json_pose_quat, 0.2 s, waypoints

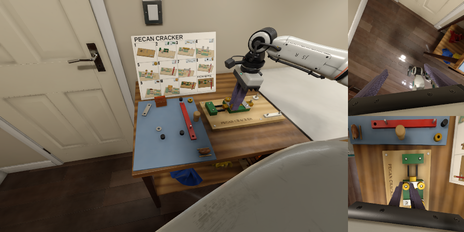R 390 -487 59, 0 0 -100, 87 -49 0, 24. L 347 349 190, 0 0 -100, 33 -94 0, 128. Base. Head -29 46. Camera 140 -40 442, 61 -34 -72, -49 -87 0
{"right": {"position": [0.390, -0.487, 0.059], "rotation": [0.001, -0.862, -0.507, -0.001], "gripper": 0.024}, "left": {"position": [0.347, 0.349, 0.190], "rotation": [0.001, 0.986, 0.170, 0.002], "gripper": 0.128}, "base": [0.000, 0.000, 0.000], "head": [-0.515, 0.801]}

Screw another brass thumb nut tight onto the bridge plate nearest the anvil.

{"right": {"position": [0.390, -0.487, 0.060], "rotation": [0.000, -0.888, -0.460, -0.001], "gripper": 0.039}, "left": {"position": [0.347, 0.350, 0.190]}}
